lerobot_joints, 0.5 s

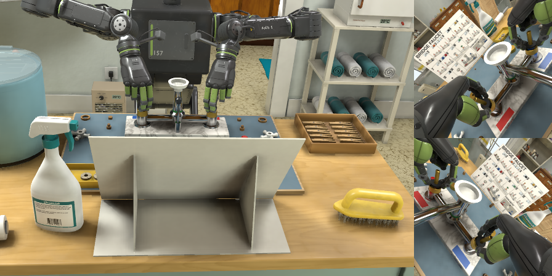R joints 123 39 -111 111 -96 58 -124, 491 -97 100, 0 1 -100, 94 34 0, 19, tips 14 29 124, 24 64 125, 6 64 125, -10 43 56, -22 42 51. L joints 112 43 -97 112 79 -67 53, 492 108 99, 1 0 -100, -94 34 -1, 19, tips 15 -29 124, 24 -64 125, 6 -63 124, -10 -43 56, -22 -42 51. Torso joints 281. Base. Camera 1774 -72 744, -86 11 -50, 9 99 7
{"right_j1.pos": 123.4, "right_j2.pos": 39.2, "right_j3.pos": -110.9, "right_j4.pos": 111.0, "right_j5.pos": -95.9, "right_j6.pos": 58.5, "right_j7.pos": -123.6, "right_grip.pos": 20, "right_thumb_x.pos": 13.9, "right_thumb_y.pos": 29.4, "right_thumb_z.pos": 124.1, "right_index_x.pos": 24.0, "right_index_y.pos": 63.8, "right_index_z.pos": 125.0, "right_middle_x.pos": 5.5, "right_middle_y.pos": 63.8, "right_middle_z.pos": 125.1, "right_ring_x.pos": -10.3, "right_ring_y.pos": 42.5, "right_ring_z.pos": 55.9, "right_little_x.pos": -21.9, "right_little_y.pos": 41.8, "right_little_z.pos": 50.9, "left_j1.pos": 112.4, "left_j2.pos": 43.2, "left_j3.pos": -97.4, "left_j4.pos": 111.5, "left_j5.pos": 79.0, "left_j6.pos": -67.1, "left_j7.pos": 53.2, "left_grip.pos": 20, "left_thumb_x.pos": 15.4, "left_thumb_y.pos": -29.2, "left_thumb_z.pos": 123.8, "left_index_x.pos": 24.1, "left_index_y.pos": -64.4, "left_index_z.pos": 125.0, "left_middle_x.pos": 6.3, "left_middle_y.pos": -63.0, "left_middle_z.pos": 124.3, "left_ring_x.pos": -10.1, "left_ring_y.pos": -42.7, "left_ring_z.pos": 55.6, "left_little_x.pos": -21.9, "left_little_y.pos": -41.7, "left_little_z.pos": 50.6, "t1.pos": 280.8, "forward.pos": 0.0, "left.pos": 0.0, "turn_left.pos": 0.0}

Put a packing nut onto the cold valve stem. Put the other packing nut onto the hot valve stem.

{"right_j1.pos": 126.8, "right_j2.pos": 38.8, "right_j3.pos": -107.4, "right_j4.pos": 107.5, "right_j5.pos": -89.2, "right_j6.pos": 62.7, "right_j7.pos": -128.4, "right_grip.pos": 54, "right_thumb_x.pos": 15.2, "right_thumb_y.pos": 14.5, "right_thumb_z.pos": 124.6, "right_index_x.pos": 23.4, "right_index_y.pos": 79.1, "right_index_z.pos": 125.5, "right_middle_x.pos": 6.6, "right_middle_y.pos": 79.6, "right_middle_z.pos": 125.2, "right_ring_x.pos": -10.3, "right_ring_y.pos": 40.5, "right_ring_z.pos": 63.4, "right_little_x.pos": -20.9, "right_little_y.pos": 39.4, "right_little_z.pos": 57.5, "left_j1.pos": 117.0, "left_j2.pos": 42.0, "left_j3.pos": -95.2, "left_j4.pos": 107.9, "left_j5.pos": 85.4, "left_j6.pos": -70.6, "left_j7.pos": 49.7, "left_grip.pos": 54, "left_thumb_x.pos": 14.8, "left_thumb_y.pos": -14.4, "left_thumb_z.pos": 123.9, "left_index_x.pos": 24.2, "left_index_y.pos": -79.8, "left_index_z.pos": 125.0, "left_middle_x.pos": 6.4, "left_middle_y.pos": -79.2, "left_middle_z.pos": 125.4, "left_ring_x.pos": -10.1, "left_ring_y.pos": -40.4, "left_ring_z.pos": 63.2, "left_little_x.pos": -20.9, "left_little_y.pos": -39.4, "left_little_z.pos": 57.2, "t1.pos": 281.5, "forward.pos": 0.0, "left.pos": 0.0, "turn_left.pos": 0.0}
